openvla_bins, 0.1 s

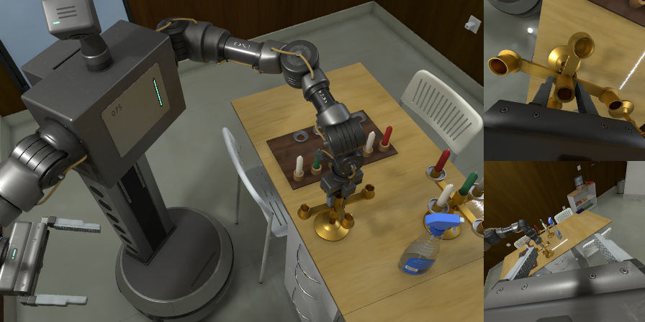R -260 171 671, 97 13 21, -1 87 -49, 110. L 287 114 1203, 7 62 78, 90 -38 23, 43. Camera 1195, -6 -62 -78

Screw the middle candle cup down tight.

128 128 128 128 128 128 255 128 128 128 128 127 128 101
